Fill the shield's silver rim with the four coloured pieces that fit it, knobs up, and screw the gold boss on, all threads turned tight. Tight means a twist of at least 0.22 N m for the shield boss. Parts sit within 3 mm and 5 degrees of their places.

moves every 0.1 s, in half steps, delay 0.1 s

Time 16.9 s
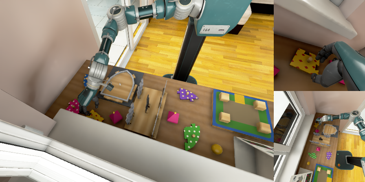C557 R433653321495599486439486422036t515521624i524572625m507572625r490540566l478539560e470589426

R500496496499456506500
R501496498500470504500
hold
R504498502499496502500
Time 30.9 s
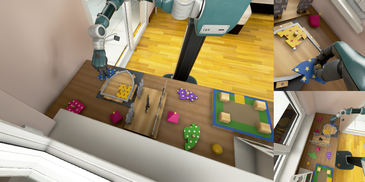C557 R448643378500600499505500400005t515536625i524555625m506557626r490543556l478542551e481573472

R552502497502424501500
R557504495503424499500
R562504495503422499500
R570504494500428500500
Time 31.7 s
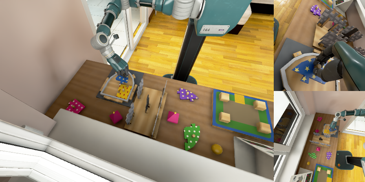C557 R474647376500600500585500448005t515536625i524555625m506557626r490543556l478542551e476579462

R520528500
R510520502
hold
hold
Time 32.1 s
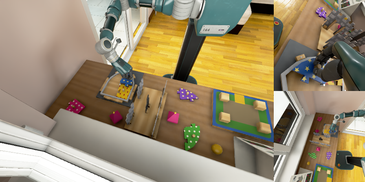C557 R478652376501600500588499452005t515536625i524555625m506557626r490543556l478542551e475579459

hold
R502500501499498502500
R501506503498492504500
R501508503499490506500
R501508503
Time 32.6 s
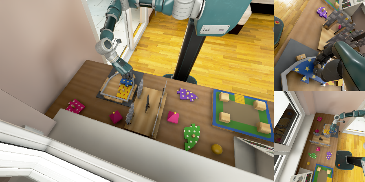C557 R478653376500600499589500454005t515536625i524555625m506557626r490543556l478542551e475579459

R504508502499498502500
R504510502t499511496
R502510501
R500510500
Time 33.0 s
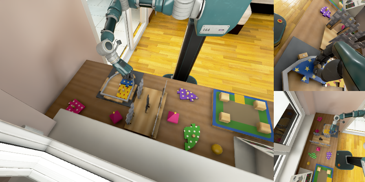C557 R478655376498600499590501456005t515536625i524555625m506557626r490543556l478542551e474579458

R502510501
R502508501
R502502501
hold
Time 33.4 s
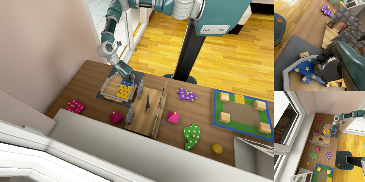C557 R478657376498600499590501456005t514536624i523555625m506557626r490543556l478542551e474579458

hold
Rt500507498i500497499m500496498
R502498501t500501500i500499500m500499500
Rt500499500i500501500m500501500
R502494501t500498500i499502500m500502500
R502480501t500498500i500502500m500502500
R505464498t500498500i500503500m500503500
R513442490t500494500i500509500m500507500r500498502l500499502e501508507
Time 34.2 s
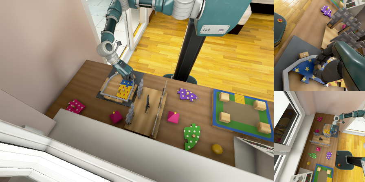C557 R478655376498600499590501456010t514533625i523557625m506559626r490543556l478542551e474579458

R522426479501498498500t500492500i500511500m500509500r500497504l500499503
R533414466501496498500r500498507l501497504
R543412458500494500500l501499505
R552418449500494500500t501499500r500500503
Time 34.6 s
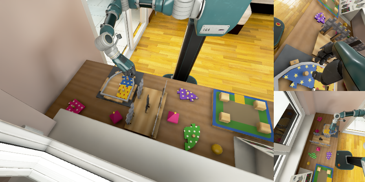C557 R481641372498600499591501458026t514526625i524567625m506567626r490541560l478540554e474580458

R559430441501494498500r500500502l500500503
R569450430501494498500r500500502
R576466424500494500500r500500502l500500502
R579476421500494500500r500500502
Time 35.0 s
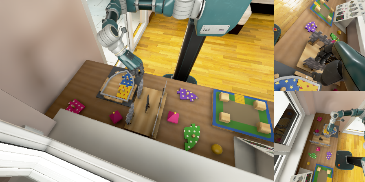C557 R491627362498600499592501461028t515525625i524568626m506568626r490541563l478539558e471580447

R577480421500492500500
R577486421499492497500l501500501
R579492421498492499500
R579498421500492500500
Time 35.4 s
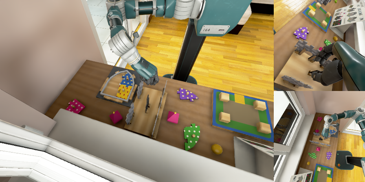C557 R509622343499600500594501467028t515525625i524568626m506568626r490540566l478539559e470581427

R579502421500492500500
R578510423498492499500e524498403
R578518423498492499500e529496406
R576524424498492499500
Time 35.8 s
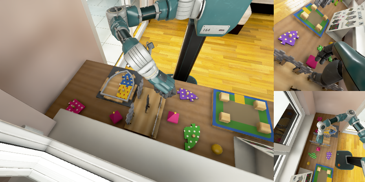C557 R525623326499600500596501472028t515525625i524568626m506568626r490541566l479539560e474582405

R575532426500492500500
R574538428498492499500
R573544430497492501500
R570550431497492501500
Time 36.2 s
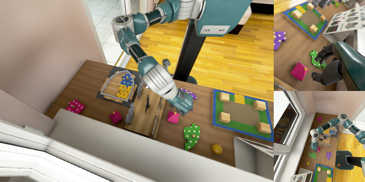C557 R539629312500600501597501477028t515525625i524568626m506568626r490541566l479539560e483584386

R566554435500490500500e567526423
R556560444500490500500e564526436
R546564455498492499500e555530450
R535560465498494499500e547530464
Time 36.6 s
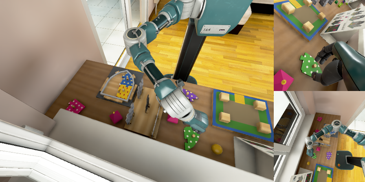C557 R554641296500600501599500485028t515525625i524568626m506568626r490541566l479539560e496589370

R528546471
R522532479
R516524489499498502500
R509510495
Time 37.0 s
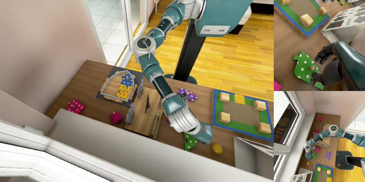C557 R560652289500600501599500488028t515525625i524568626m506568626r490541566l479539560e505594363

R504502500
hold
hold
R500508504
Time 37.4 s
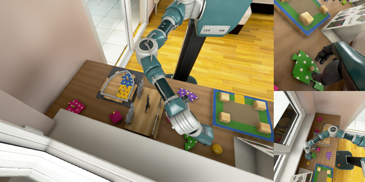C557 R561654288500600500599500489028t515525625i524568626m506568626r490541566l479539560e506595362

R499516506t500504500i500497500m501496500
R499524506t500506500i500494500m501494500
R500526504498500499500t500506500m501494500
R501524503t500506500i500494500m500493500
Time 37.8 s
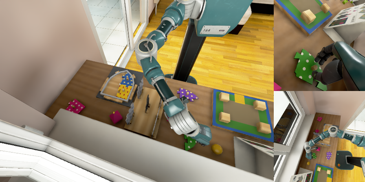C557 R561658289500600500599500489020t515529625i524564626m507564626r490541566l479539560e506596363

R501518503t500506500i500494500m500493500
Rt500505500i500494500m500493500
Rt500506500i500494500m500493499
Rt500501500i500494500m500499499
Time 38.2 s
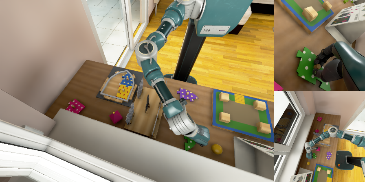C557 R561661289500600500599500489009t515534625i524558626m507557627r490541566l479539560e506599363

Rt500503499i500496500m500497499
Rt500508497i499497498m499495497l500500499
Rt501513496i499497498m499493497r500500497l500500497
Rt501512496
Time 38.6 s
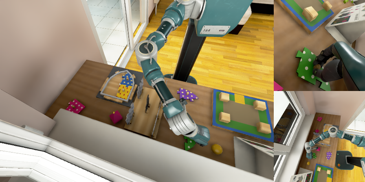C557 R561661289500600500599500489007t515534625i524555626m507557626r490541566l479539560e506598363

Rr500500497
Rt500510497i499496498r500500497l501501498
Rl501501498
R502496501
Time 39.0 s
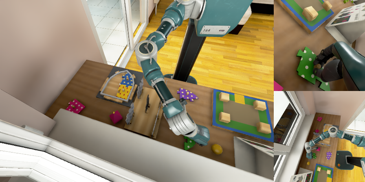C557 R561661289500600500599500489005t516536625i524556625m506556626r490540562l479540556e506599363

R502482501500502500500r500500497l500500498
R501462503500506500500
R497434507500512500500
R493414510500520500500i499496499r500501498l500501498e465450519
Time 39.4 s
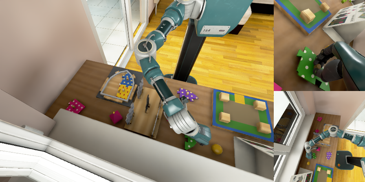C557 R560656289500600500599500486005t515536625i524556625m506556626r490540559l479540554e505597363

R486396516500532500500
R478394525500542500500
R457408542500556500500r500501499l500501499
R439428558501566498500t500511496i499495498m500493497r500501499
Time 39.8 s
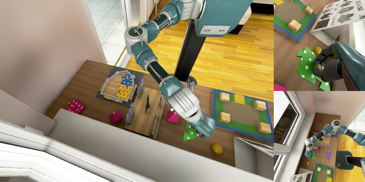C557 R556635293500600499592500461005t515536625i524556625m506556626r490541558l478541552e495586370

R429442571501570498500t500513496i498494498
R427450575501568498500m500492497r499501499l500500499e436464605
R425458574501564498500e446472605
R423468575501558498500
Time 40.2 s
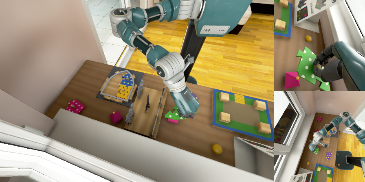C557 R540623307500600499562499422005t515536625i524555625m507556626r490542556l478542551e480577391

R419478578503556499500
R418484580502556501500
R418490580502558501500
R417494579502560501500
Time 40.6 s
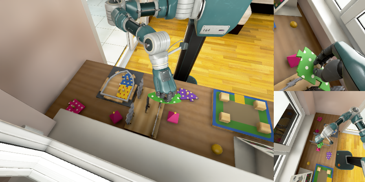C557 R523619324500600499525499403005t515535625i523555625m507556626r489543556l478542551e472576414

R417498579503560499500
R416498581502560501500
R416500581502560501500
R416504581502560501500
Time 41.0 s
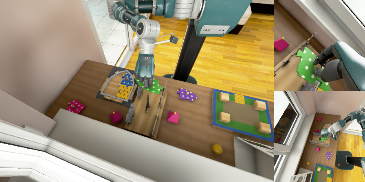C557 R505619340500600499482499402005t515535625i523555625m507556626r489543556l478542551e470581435

R417510579503560499500
R417516579503560499500e519524579
R417522579502560501500
R418530575502560501500
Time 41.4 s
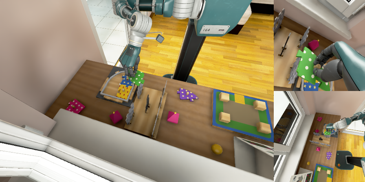C557 R487621357501600499442499419005t515535625i523555625m507556626r489543556l478542551e473585453

R424548571504562502500
R432562564504566502500
R443568553503572499500e504500511
R452566544503578499500e493500486
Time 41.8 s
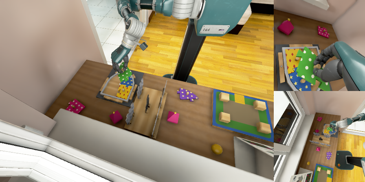C557 R472632371500600500411500453005t515535625i523555625m507556626r489543556l478542551e477586465

R459560537502582501500e486496463
R466554533502580501500e484492453
R470550528502574501500e484492458
R473548525502566501500e487496457
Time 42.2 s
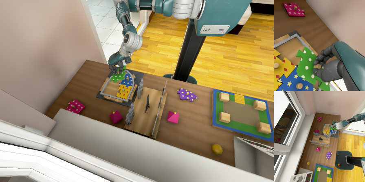C557 R463644379500600500400500509005t515535625i523555625m507556626r489543556l478542551e475586460

R484540517502542501500
R494530508
R500516504500502500500t500511497i499496499m499493497
Rt500510497m499494497
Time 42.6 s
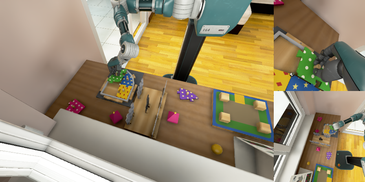C557 R460651382500600500406500534005t515535625i523555625m507556626r489543556l478542551e473585453

hold
hold
hold
R501502498502502501500
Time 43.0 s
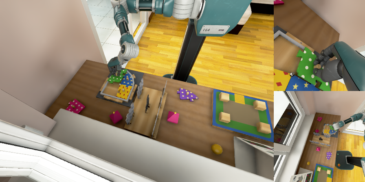C557 R460652382500600500406500533005t515535625i523555626m506556626r489543556l478542551e473585454

R501506494504502502500
R501508494504502502500
R501506498
R502506501
